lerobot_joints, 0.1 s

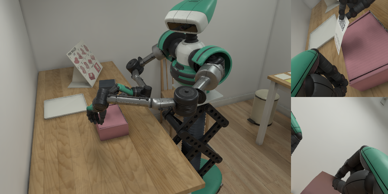R joints 58 30 -90 117 -49 -90 93, 508 -9 1022, 90 -3 -43, 43 -3 90, 0, tips 16 44 123, 16 54 125, 7 45 62, -10 43 56, -22 42 51. L joints 83 40 -77 71 115 -68 -60, 577 129 983, 2 -9 -100, -13 99 -9, 0, tips 14 -39 123, 21 -48 125, 4 -49 125, -13 -51 122, -28 -53 109. Torso joints 283. Base. Camera 685 1074 1605, -30 -83 -47, -94 35 -2
{"right_j1.pos": 57.6, "right_j2.pos": 29.8, "right_j3.pos": -89.8, "right_j4.pos": 116.7, "right_j5.pos": -48.5, "right_j6.pos": -90.2, "right_j7.pos": 92.9, "right_grip.pos": 0, "right_thumb_x.pos": 15.5, "right_thumb_y.pos": 44.0, "right_thumb_z.pos": 123.2, "right_index_x.pos": 16.3, "right_index_y.pos": 53.9, "right_index_z.pos": 125.0, "right_middle_x.pos": 6.5, "right_middle_y.pos": 45.0, "right_middle_z.pos": 62.3, "right_ring_x.pos": -10.5, "right_ring_y.pos": 43.3, "right_ring_z.pos": 55.7, "right_little_x.pos": -22.3, "right_little_y.pos": 42.1, "right_little_z.pos": 50.9, "left_j1.pos": 83.3, "left_j2.pos": 39.9, "left_j3.pos": -76.9, "left_j4.pos": 70.5, "left_j5.pos": 114.8, "left_j6.pos": -67.8, "left_j7.pos": -59.9, "left_grip.pos": 0, "left_thumb_x.pos": 13.8, "left_thumb_y.pos": -39.1, "left_thumb_z.pos": 122.9, "left_index_x.pos": 21.4, "left_index_y.pos": -47.8, "left_index_z.pos": 124.7, "left_middle_x.pos": 4.2, "left_middle_y.pos": -49.0, "left_middle_z.pos": 124.6, "left_ring_x.pos": -12.8, "left_ring_y.pos": -51.2, "left_ring_z.pos": 122.0, "left_little_x.pos": -27.8, "left_little_y.pos": -52.9, "left_little_z.pos": 108.7, "t1.pos": 282.9, "forward.pos": 0.0, "left.pos": 0.0, "turn_left.pos": 0.0}

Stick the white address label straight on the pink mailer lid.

{"right_j1.pos": 54.8, "right_j2.pos": 27.8, "right_j3.pos": -89.8, "right_j4.pos": 116.3, "right_j5.pos": -51.2, "right_j6.pos": -94.2, "right_j7.pos": 95.2, "right_grip.pos": 1, "right_thumb_x.pos": 18.5, "right_thumb_y.pos": 56.8, "right_thumb_z.pos": 118.0, "right_index_x.pos": 18.7, "right_index_y.pos": 39.1, "right_index_z.pos": 118.9, "right_middle_x.pos": 6.5, "right_middle_y.pos": 45.1, "right_middle_z.pos": 62.3, "right_ring_x.pos": -10.2, "right_ring_y.pos": 42.8, "right_ring_z.pos": 55.8, "right_little_x.pos": -21.7, "right_little_y.pos": 41.7, "right_little_z.pos": 50.9, "left_j1.pos": 83.3, "left_j2.pos": 39.9, "left_j3.pos": -76.9, "left_j4.pos": 70.5, "left_j5.pos": 114.8, "left_j6.pos": -67.8, "left_j7.pos": -59.9, "left_grip.pos": 0, "left_thumb_x.pos": 15.1, "left_thumb_y.pos": -42.2, "left_thumb_z.pos": 122.7, "left_index_x.pos": 21.4, "left_index_y.pos": -49.5, "left_index_z.pos": 125.0, "left_middle_x.pos": 4.2, "left_middle_y.pos": -48.7, "left_middle_z.pos": 124.4, "left_ring_x.pos": -12.8, "left_ring_y.pos": -51.2, "left_ring_z.pos": 122.1, "left_little_x.pos": -27.9, "left_little_y.pos": -52.9, "left_little_z.pos": 108.7, "t1.pos": 282.8, "forward.pos": 0.0, "left.pos": 0.0, "turn_left.pos": 0.0}
